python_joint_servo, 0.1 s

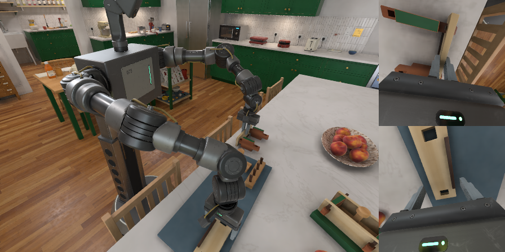R joints 94 20 -126 51 -64 24 -133, 663 -329 48, 0 0 -100, -98 21 0, 84. L joints 98 18 -126 67 -61 20 37, 634 246 56, 0 0 -100, -96 26 0, 11. Torso joints 831. Base. Camera 698 -657 667, -35 75 -56, 91 43 1
right.servo_j([1.636, 0.351, -2.200, 0.883, -1.116, 0.422, -2.318])
right.gripper.move(0.084)
left.servo_j([1.707, 0.306, -2.203, 1.172, -1.063, 0.347, 0.646])
left.gripper.move(0.011)
torso.move(0.831)
base.move(0.000, 0.000, 0.000)

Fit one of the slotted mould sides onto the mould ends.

right.servo_j([1.598, 0.344, -2.190, 0.856, -1.101, 0.405, -2.327])
left.servo_j([1.695, 0.263, -2.221, 1.078, -1.061, 0.392, 0.610])
left.gripper.move(0.000)
